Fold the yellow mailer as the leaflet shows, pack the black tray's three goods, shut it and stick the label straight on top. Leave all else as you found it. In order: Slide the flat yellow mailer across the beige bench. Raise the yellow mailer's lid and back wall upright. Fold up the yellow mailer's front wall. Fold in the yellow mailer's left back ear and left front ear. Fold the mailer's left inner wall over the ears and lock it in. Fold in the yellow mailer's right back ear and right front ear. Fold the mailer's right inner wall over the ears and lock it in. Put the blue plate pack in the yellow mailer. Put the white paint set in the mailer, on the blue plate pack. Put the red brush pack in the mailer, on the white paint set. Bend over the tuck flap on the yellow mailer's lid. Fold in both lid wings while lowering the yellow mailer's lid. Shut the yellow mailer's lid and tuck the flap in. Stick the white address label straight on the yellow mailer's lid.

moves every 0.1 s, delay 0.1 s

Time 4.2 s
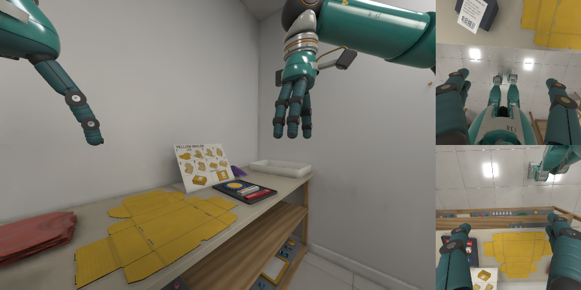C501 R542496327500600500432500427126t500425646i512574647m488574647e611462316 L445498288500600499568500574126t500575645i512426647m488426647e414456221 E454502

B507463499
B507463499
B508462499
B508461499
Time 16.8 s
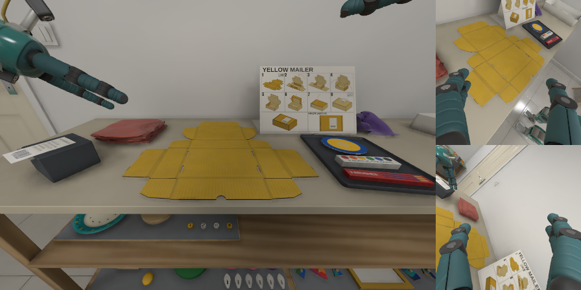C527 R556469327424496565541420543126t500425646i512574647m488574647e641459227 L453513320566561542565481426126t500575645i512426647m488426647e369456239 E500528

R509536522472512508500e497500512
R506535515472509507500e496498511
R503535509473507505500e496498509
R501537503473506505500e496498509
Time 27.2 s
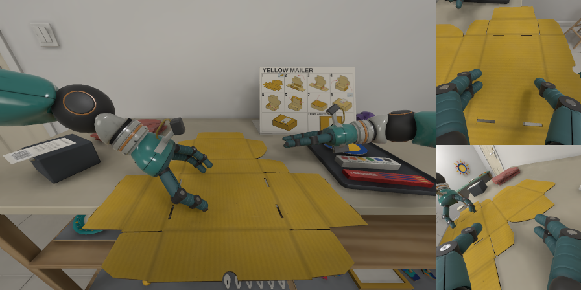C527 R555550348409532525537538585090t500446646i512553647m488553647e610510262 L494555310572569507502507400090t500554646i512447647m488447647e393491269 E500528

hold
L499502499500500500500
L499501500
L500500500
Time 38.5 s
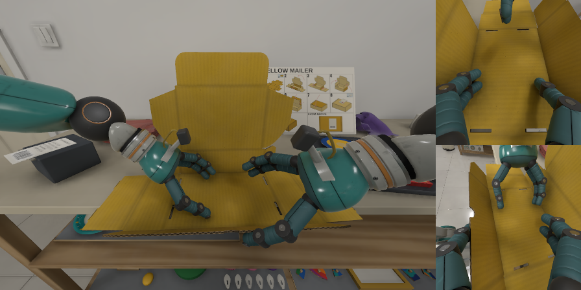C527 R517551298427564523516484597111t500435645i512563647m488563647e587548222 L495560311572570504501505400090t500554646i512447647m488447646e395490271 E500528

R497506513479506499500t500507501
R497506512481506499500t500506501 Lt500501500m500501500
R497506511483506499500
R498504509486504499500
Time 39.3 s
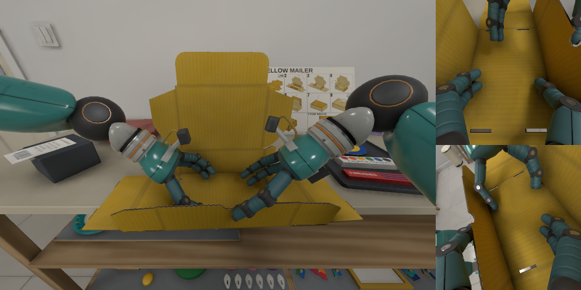C527 R515554303431572503529523593108t500438646i512563647m488563647e581544240 L495560311572570505501505400091t500554646i512447647m488447646e395490271 E500528

hold
Rt500502500e507498501
Rt500502500e521492505
Rt500502500e532486508
R499501502t500501500e534482510 Lm500502501
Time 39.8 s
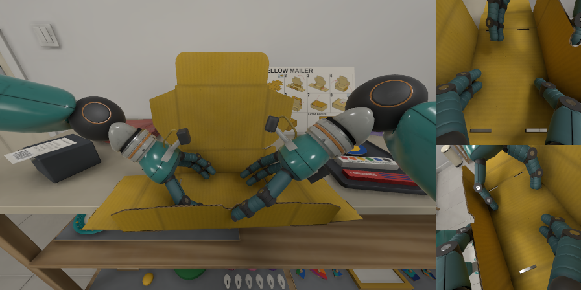C527 R515554303431572503529523593109t500437646i512563647m488563647e585543241 L495560311572570505501505400090t500554646i512447647m488447646e395490271 E500528

Re532479511
Re531478511
Re529476512
R500501502499500501500e527475512
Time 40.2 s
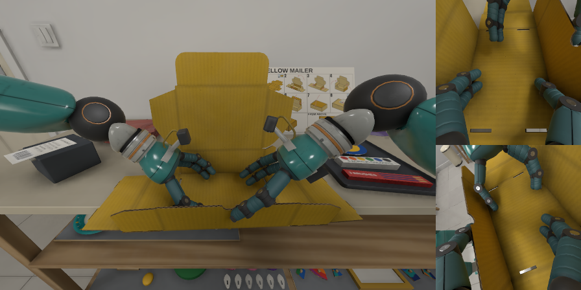C527 R515554303431573503529523593110t500436645i512563647m488563647e599534246 L495560311572570505501506400091t500554646i512447647m488447646e395490271 E500528

Re518481509 Lt500500499
Lm500502502
hold
hold
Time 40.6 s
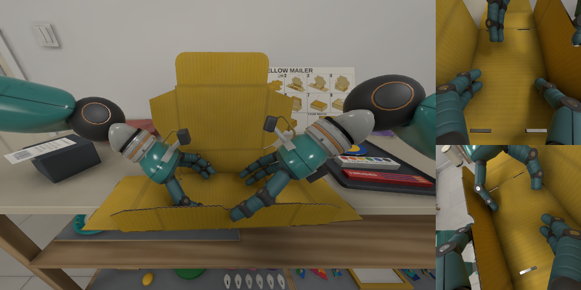C527 R515554303431572503529523593110t500436645i512563647m488563647e606527249 L495560311572570505501506400091t500554645i512447647m488447646e395490271 E500528

R501504504 Lt500500501
R501508506499499501500
R501509506
R501509505498499500500 Lt500500501m500502500
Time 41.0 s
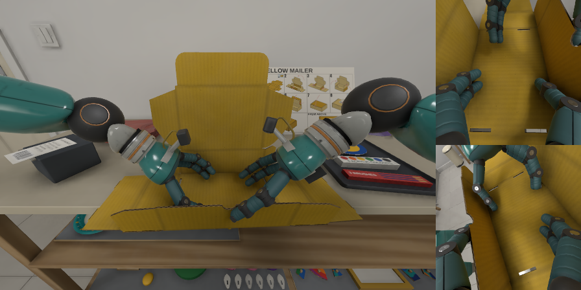C527 R515555304431572502528524593111t500435645i512563647m488563647e606527250 L495560311572570506502506400091t500554645i512447647m488447647e395490271 E500528

R501509503498500500500t500504501
R501511501497500500500
R501513500496500500500 Lt500500501
R501515499495500499500t500505501
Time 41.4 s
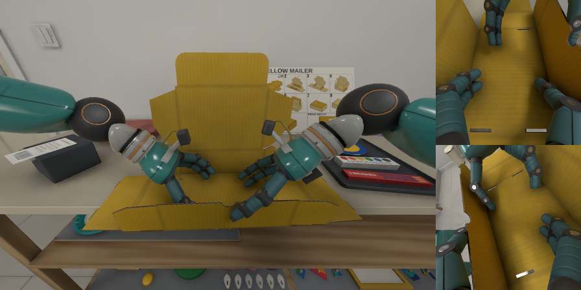C527 R515556305430572501527525593111t500435645i512563647m488562646e605527250 L495560311572570505502506400091t500554645i512447647m488447647e395491271 E500528

Rt500505502
R501515499494500500500m500502501
hold
hold
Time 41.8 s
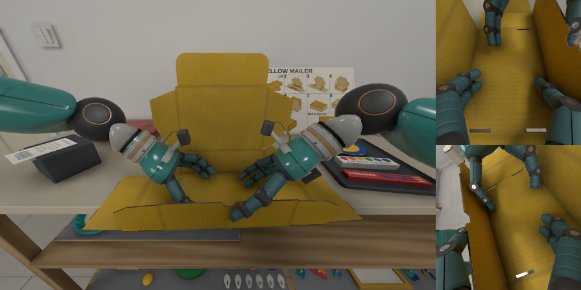C527 R515557305431572501527525593110t500436646i512563647m488562646e605527251 L495560311572570505501506400090t500553646i512447647m488446647e396491271 E500528

Rm500502501 Lt500502500
R502515499
Lm500504501
R502516499t500504500m500503501
hold
Lt500502500
hold
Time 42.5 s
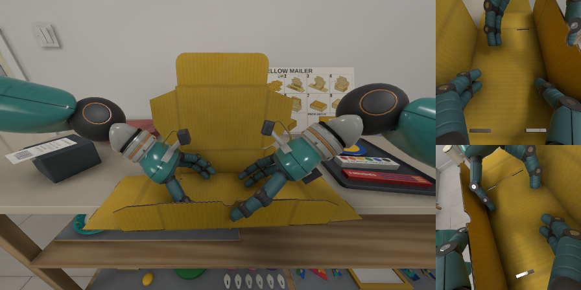C527 R515556305431572501527524593109t500437646i512563647m488562646e605527251 L495560311572570505501506400090t500554646i512447647m488446646e395491271 E500528

Rt500503501m500504501 Lm500504501
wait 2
Rm500505500 L492505500499500500500t500508500i500495500m500499501
L481498501497499498500t500509500i500496500
Rt500503500 L465492501493496492500t500516499i500488500m500489501
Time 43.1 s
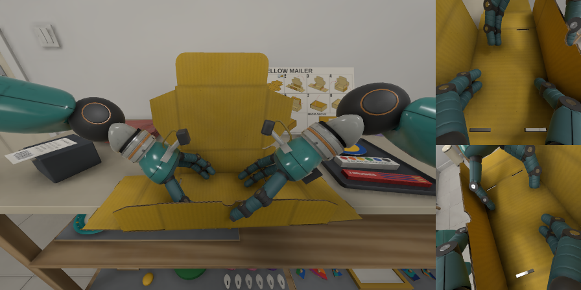C527 R515556305431572502528524593109t500436646i512563647m488562647e605527250 L495560311572570505501506400091t500554646i512447647m488446647e395491271 E500528

Rm500506499 L454488500490494484500t500514500i500487501m500484501
L448489499487492480500t500509501i500488501m500485500
Rt500503501m500507499 L448490498486491480500i500491500m500490499
Rm500507499 L450491500486492482500t500507498i500495499
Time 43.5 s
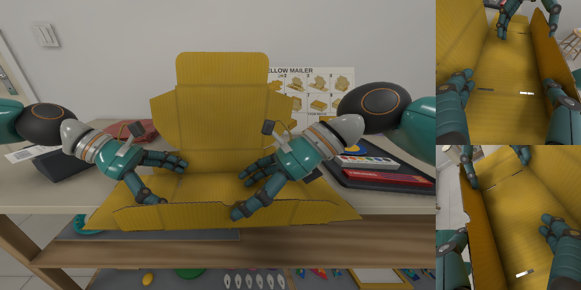C527 R515556305431572502528524593109t500436645i512563647m488562647e605527250 L476555310584555503510491401122t500570647i512431647m488430648e382497255 E500528

R501517499t500503501 L455491505487493485500t500507497m500498499e492517475
L466492512488495488500t500504498e501518487
L480494517489496491500t500501500e508517499
Rm500508499 L499496520492497493500t500499501e514518507
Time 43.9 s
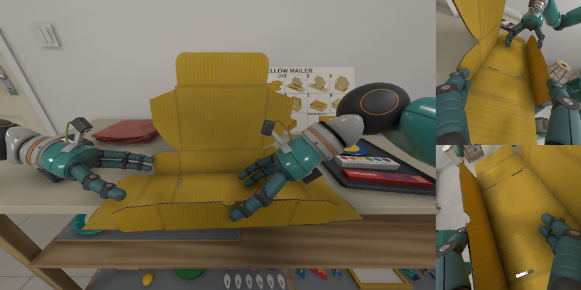C527 R515556305431572502527524593109t500436645i512563647m488562647e605527250 L458550311593536504515472405126t500576645i512427647m488426647e378504244 E500528

L514499518496499494500e519519510
L522500510498499494500e517520506
Rm500509498 L524501500499499495500
L521503488499500496500
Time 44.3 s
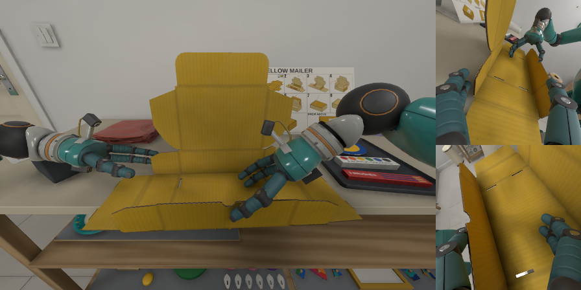C527 R515556305431572502527524593109t500436645i512563647m488562647e605527250 L460547318597525504514461409126t500575646i512426646m488426647e385512247 E500528

L515501481500500497500
L509502475
Rm500509499 L505503472
Rm500510499 L503504474502501500500m500503501
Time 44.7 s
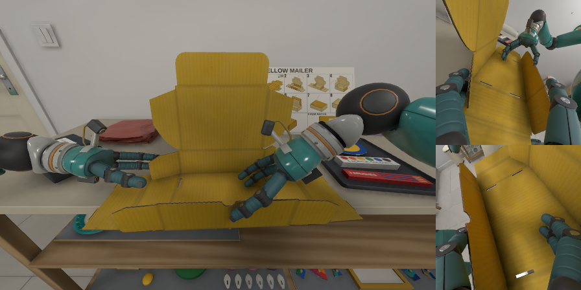C527 R515556305431572501527524593109t500436645i512563647m488562646e605527250 L467547310598521505513461409126t500575646i512426646m488424646e383515241 E500528

L502505478506502500500
L501508484510503500500i500501501m500503501
L499511490514503500500m500501501
L499512496517504500500i500502501
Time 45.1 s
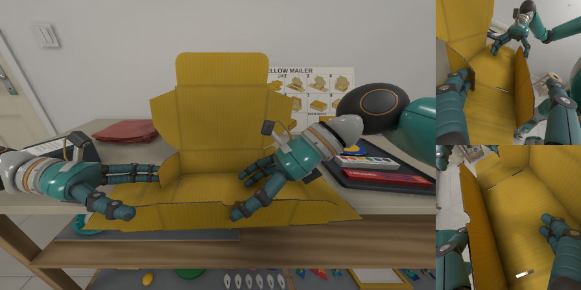C527 R515556305431572501527524593109t500436645i512563647m488562646e605527250 L468549300598521505511469405126t500575646i512424646m488426646e380516233 E500528

Rm500511499 L499512501517504501500t500496500i500507501m500505500
Rt500502501 L498511506514504501500t500488500i500514501m500512500e506506503
Rm500511498 L499508507511503500500t500491503i500508503m500506502e506504505
L500505509506502500500t500480504i500517504m500514503
